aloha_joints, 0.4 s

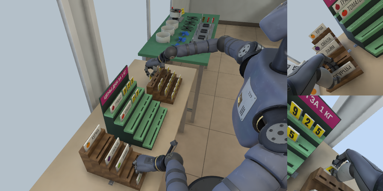R joints 31 72 -40 99 44 -49 38, 567 -461 999, 12 -9 -99, 98 -12 13, 1, tips 15 38 124, 23 54 125, 6 53 125, -10 40 62, -21 39 56. L joints 55 42 -103 111 -6 -63 97, 486 121 862, 23 -4 -97, -96 13 -24, 19, tips 15 -29 124, 24 -63 125, 6 -63 126, -10 -41 66, -22 -39 59. Torso joints 803. Base. Camera 333 587 1729, 20 -74 -64, -97 -23 -4
[0.968, 0.738, -1.805, 1.944, -0.099, -1.101, 1.700, 0.20, 0.015, -0.029, 0.124, 0.024, -0.063, 0.125, 0.006, -0.063, 0.126, -0.010, -0.041, 0.066, -0.022, -0.039, 0.059, 0.540, 1.253, -0.698, 1.727, 0.760, -0.856, 0.671, 0.01, 0.015, 0.038, 0.124, 0.023, 0.054, 0.125, 0.006, 0.053, 0.125, -0.010, 0.040, 0.062, -0.021, 0.039, 0.056, 0.803, 0.000, 0.000, 0.000]

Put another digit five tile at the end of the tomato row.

[0.969, 0.739, -1.804, 1.945, -0.097, -1.100, 1.699, 0.20, 0.015, -0.029, 0.124, 0.024, -0.063, 0.125, 0.006, -0.064, 0.126, -0.010, -0.041, 0.066, -0.021, -0.039, 0.059, 0.709, 1.038, -0.753, 1.792, 0.628, -1.145, 0.752, 0.00, 0.017, 0.055, 0.117, 0.021, 0.045, 0.122, 0.005, 0.045, 0.121, -0.010, 0.041, 0.058, -0.021, 0.040, 0.052, 0.802, 0.000, 0.000, 0.000]
